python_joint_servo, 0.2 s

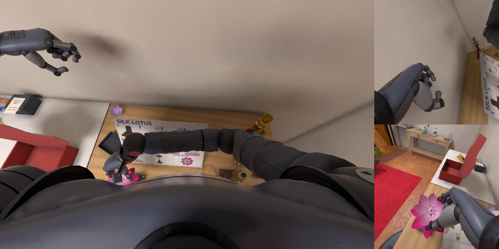R joints 35 -10 -90 91 49 -60 18, 143 267 214, -42 0 -91, 9 99 -4, 43, tips 16 7 127, 16 86 128, 6 44 67, -9 40 59, -21 40 54. L joints 120 93 -115 107 -44 58 124, 443 347 495, 15 -31 -94, -48 81 -35, 17, tips 17 -25 107, 17 -69 108, 6 -44 75, -10 -40 66, -21 -39 59. Torso joints 919. Base. Head 0 66. Camera 108 1 807, 41 0 -91, 0 -100 0
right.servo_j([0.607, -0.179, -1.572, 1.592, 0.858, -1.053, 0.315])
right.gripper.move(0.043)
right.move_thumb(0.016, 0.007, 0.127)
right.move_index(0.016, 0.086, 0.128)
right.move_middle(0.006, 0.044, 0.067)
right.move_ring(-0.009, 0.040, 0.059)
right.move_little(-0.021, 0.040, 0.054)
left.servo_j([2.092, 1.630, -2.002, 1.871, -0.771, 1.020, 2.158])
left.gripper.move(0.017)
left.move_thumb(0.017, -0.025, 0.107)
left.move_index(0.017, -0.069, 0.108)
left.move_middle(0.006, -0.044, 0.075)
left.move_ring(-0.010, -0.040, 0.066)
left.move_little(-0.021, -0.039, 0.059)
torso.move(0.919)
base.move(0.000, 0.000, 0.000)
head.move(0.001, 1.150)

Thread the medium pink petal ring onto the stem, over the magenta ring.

right.servo_j([0.642, -0.188, -1.578, 1.574, 0.914, -1.052, 0.320])
right.gripper.move(0.029)
right.move_thumb(0.015, 0.011, 0.127)
right.move_index(0.015, 0.084, 0.128)
right.move_middle(0.006, 0.044, 0.064)
right.move_ring(-0.010, 0.041, 0.057)
right.move_little(-0.021, 0.041, 0.052)
left.servo_j([2.090, 1.629, -2.004, 1.871, -0.770, 1.017, 2.156])
left.move_ring(-0.010, -0.040, 0.065)
head.move(0.003, 1.150)
